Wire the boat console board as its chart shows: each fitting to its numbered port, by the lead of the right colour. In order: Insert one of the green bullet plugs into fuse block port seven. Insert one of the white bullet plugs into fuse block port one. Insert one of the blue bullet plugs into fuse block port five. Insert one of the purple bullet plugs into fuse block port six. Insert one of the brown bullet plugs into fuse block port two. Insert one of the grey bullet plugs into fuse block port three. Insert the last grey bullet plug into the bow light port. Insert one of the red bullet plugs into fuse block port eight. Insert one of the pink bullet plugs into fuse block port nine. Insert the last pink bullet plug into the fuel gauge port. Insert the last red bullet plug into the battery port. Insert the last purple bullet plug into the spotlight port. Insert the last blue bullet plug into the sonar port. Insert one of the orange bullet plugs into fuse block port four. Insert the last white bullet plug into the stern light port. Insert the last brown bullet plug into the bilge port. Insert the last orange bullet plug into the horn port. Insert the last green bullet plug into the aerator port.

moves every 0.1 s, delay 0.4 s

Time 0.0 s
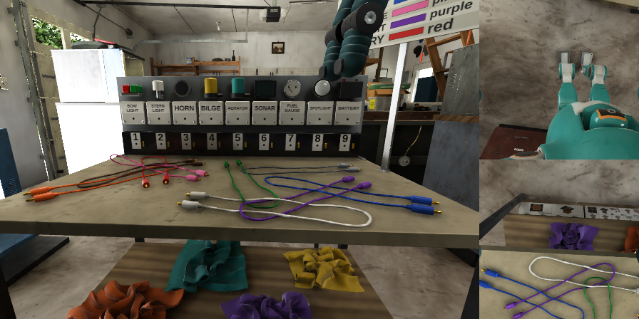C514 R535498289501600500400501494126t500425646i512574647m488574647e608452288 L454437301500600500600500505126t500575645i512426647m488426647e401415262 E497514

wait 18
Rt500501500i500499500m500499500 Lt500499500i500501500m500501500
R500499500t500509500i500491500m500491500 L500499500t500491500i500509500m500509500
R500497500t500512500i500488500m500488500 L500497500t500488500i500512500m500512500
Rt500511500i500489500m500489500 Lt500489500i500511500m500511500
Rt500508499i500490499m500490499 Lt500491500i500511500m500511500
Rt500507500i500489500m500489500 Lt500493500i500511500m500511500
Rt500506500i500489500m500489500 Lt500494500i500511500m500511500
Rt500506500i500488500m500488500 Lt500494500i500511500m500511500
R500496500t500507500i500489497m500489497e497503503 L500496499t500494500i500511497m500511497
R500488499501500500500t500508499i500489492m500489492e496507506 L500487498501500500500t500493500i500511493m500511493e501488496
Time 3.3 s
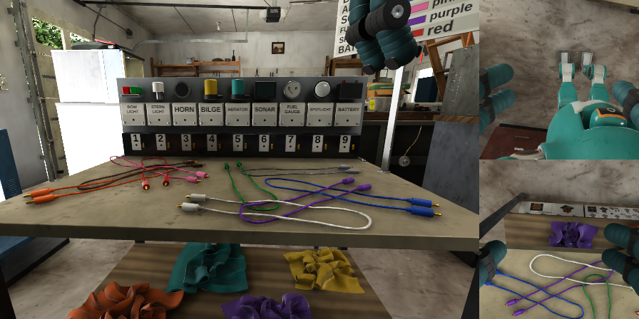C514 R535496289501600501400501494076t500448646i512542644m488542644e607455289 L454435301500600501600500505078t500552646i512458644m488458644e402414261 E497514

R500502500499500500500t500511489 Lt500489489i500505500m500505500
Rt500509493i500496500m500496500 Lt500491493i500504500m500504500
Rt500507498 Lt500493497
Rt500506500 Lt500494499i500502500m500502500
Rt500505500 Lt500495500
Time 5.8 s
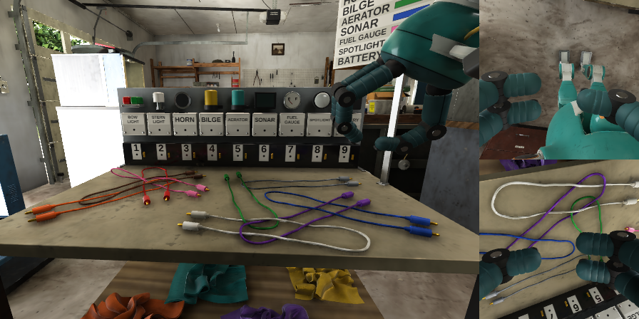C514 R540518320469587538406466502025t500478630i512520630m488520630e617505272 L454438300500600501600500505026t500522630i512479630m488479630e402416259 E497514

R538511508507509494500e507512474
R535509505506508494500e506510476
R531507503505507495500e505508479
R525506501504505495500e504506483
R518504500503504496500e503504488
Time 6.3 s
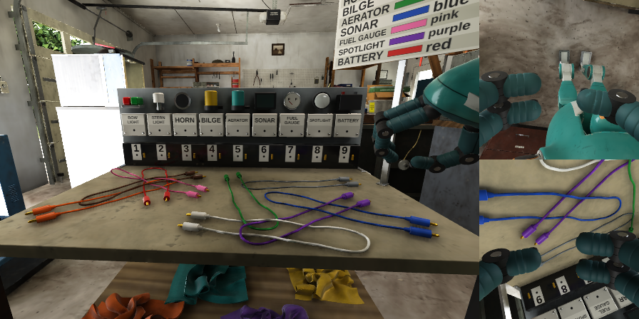C514 R561526330481579558406468513025t500478630i512520630m488520630e623517255 L454438300500600501600500505026t500522630i512479630m488479630e402416259 E497514

R511502500e502502492
R505501500501501499500
hold
hold
hold
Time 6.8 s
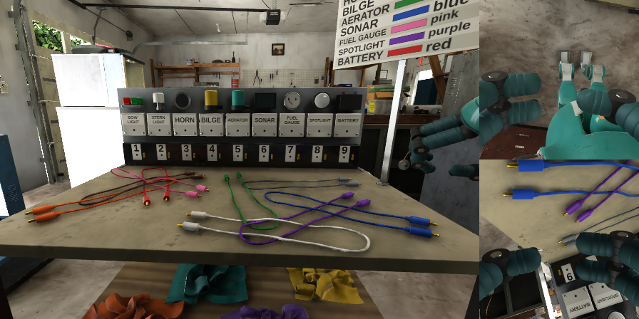C514 R576529331494575566405475520025t500478630i512520630m488520630e625520245 L454438300500600501600500505026t500522630i512479630m488479630e402416259 E497514

hold
L501501500499501499500
L504503501499502498500
L508506502499503496500
L512509501498505494500
L515511501497506492500
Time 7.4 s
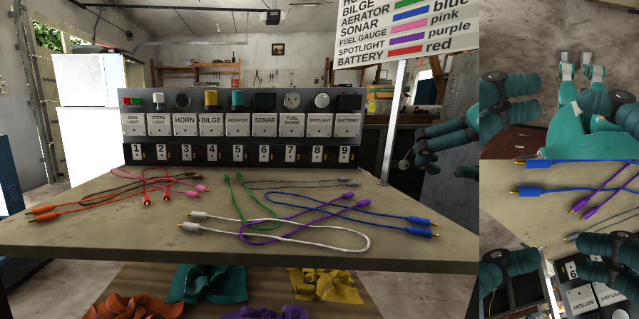C514 R578530331496574567405476521025t500478630i512520630m488520630e625521244 L454438300500600501600500505026t500522630i512479630m488479630e402416259 E497514

L518514501497507490500
L521515501496508487500
L525516500495509485500
L528516498495510483500
L530514496495510481500
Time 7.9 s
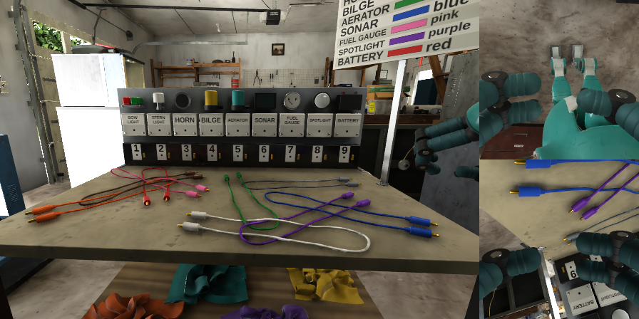C514 R578530331496574567405476521025t500478630i512520630m488520630e625521244 L459442300509600497600491498026t500522630i512479630m488479630e401418262 E497514

L531512495494508478500
L532510494493507476500
L532507494493507474500
L531502494493505473500
L529498495492502471500
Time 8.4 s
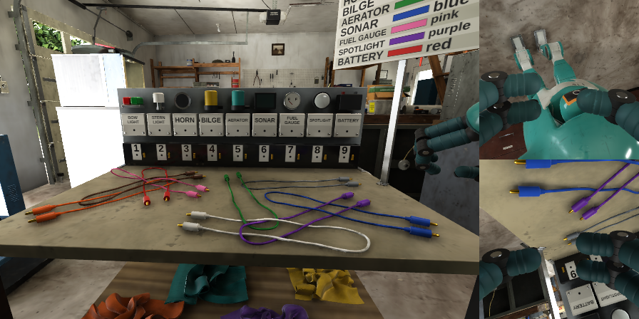C514 R578530331496574567405476521025t500478630i512520630m488520630e625521244 L473450299535592485591463484026t500522630i512479630m488479630e399426267 E497514

L527493497492500470500
L523490500491497470500
L520486504488493471500e487536505
L515484509484489472500e488538503
L511483515480486474500e488537501
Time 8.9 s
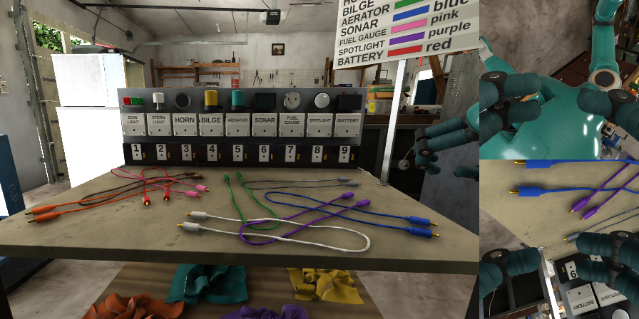C514 R578530331496574567405476521025t500478630i512520630m488520630e625521244 L491451296571563469561423483026t500522630i512479630m488479630e393440272 E497514

L506483520474484476500e490537500
L501488526467483477500e492540500
L496490531462484479500e492541498
L491497535457485481500e493541496
L486505537453486481500e495542494
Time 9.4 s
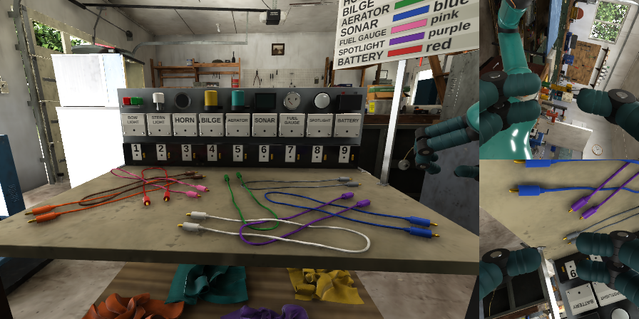C514 R578529331496574567405476521025t500478630i512520630m488520630e625521244 L502442299596511474514402511026t500522630i512479630m488479630e387458274 E497514

L481513538451487481500e496542492
L476523539451488482500
L471532538453487483500
L467539535457486485500
L463546531460484487500
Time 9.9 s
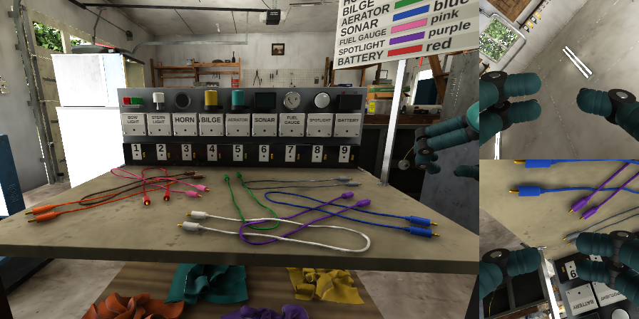C514 R578529331496574567405476521025t500478630i512520630m488520630e625521244 L499438317594469513469438572026t500522630i512479630m488479630e383479272 E497514

L459550527465482491500
L456553522469481495500e494526478
L452554516473480499500e495524477
L451555510475480502500e495522476
L450553504477481505500e495518477
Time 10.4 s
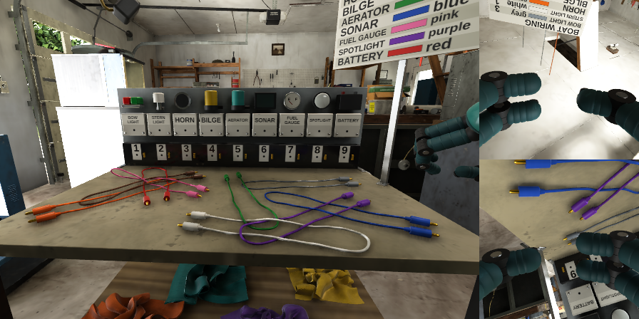C514 R578530331496574567405476521025t500478630i512520630m488520630e625521244 L482456338574475562442522578026t500522630i512479630m488479630e380500264 E497514

L449552498479483507500e495516477
L450550493481484508500e495514477
L453546488481485509500e496511479
L455542484482487509500e496509480
L459538481483489509500e496508481
